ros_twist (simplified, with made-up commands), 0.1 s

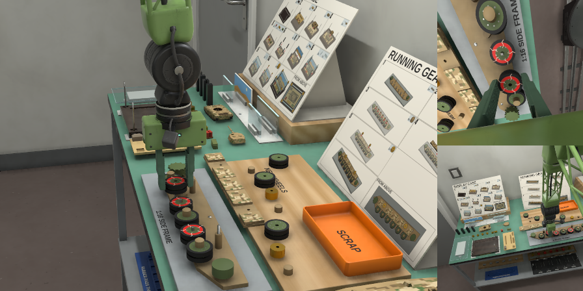R 767 27 50, 1 0 -100, -100 3 -1, 42. Base. Camera 559 -1020 580, 25 89 -39, 96 -27 0

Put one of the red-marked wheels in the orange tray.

twist: {linear: {x: 0.027, y: -0.018, z: 0.081}, angular: {x: 0.00, y: 0.00, z: 0.00}}
gripper: {position: 0.032}
cmd_vel: {linear: {x: 0.000, y: 0.000}, angular: {z: 0.00}}
